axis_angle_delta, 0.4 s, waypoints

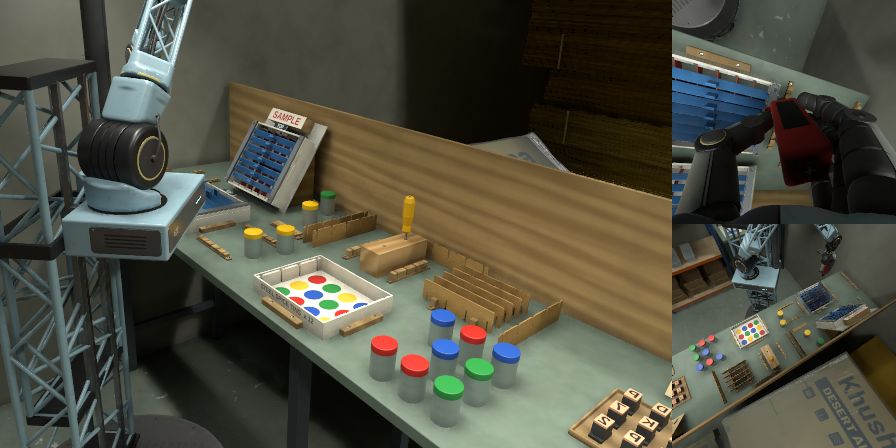R -119 623 212, -13 11 -98, -81 55 17, 36, tips 0 -24 173, 30 25 178, 0 35 179, -30 -1 173. Base. Camera 481 -1136 672, 2 93 -37, 100 0 6

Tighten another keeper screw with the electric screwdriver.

position: 0.1 -0.1 -0.4; rotation: -0.35 0.11 0.93 0.7; gripper: 2.1; thumb: 0.0 1.8 -0.6; index: 0.0 -1.5 -0.5; middle: 0.0 -2.0 -0.5; ring: 0.0 -0.1 0.0
base: 0.0 0.0 0.0
